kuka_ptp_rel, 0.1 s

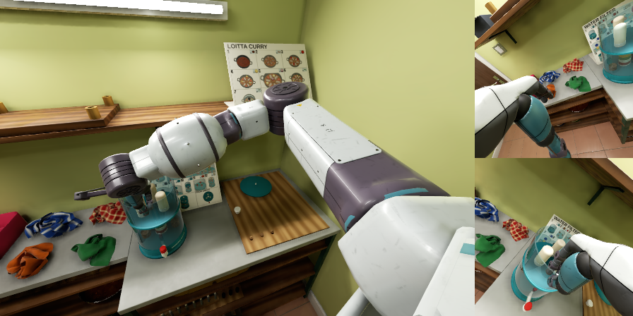R joints 109 30 -109 113 56 -81 105, 657 -13 294, 0 0 -100, 97 -26 0, 0, tips 22 46 153, 35 65 155, 9 66 153. L joints 22 64 -8 129 50 -81 38, 550 372 286, 0 0 -100, -100 0 0, 119, tips 21 13 152, 30 -130 154, 6 -130 154. Torso joints 558. Base. Head -33 31. Camera 118 -49 762, 72 -47 -52, -55 -84 0

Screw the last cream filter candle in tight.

R: PTP_REL {A1 0.03, A2 0.35, A3 -0.06, A4 0.24, A5 -0.24, A6 0.54, A7 -0.74}
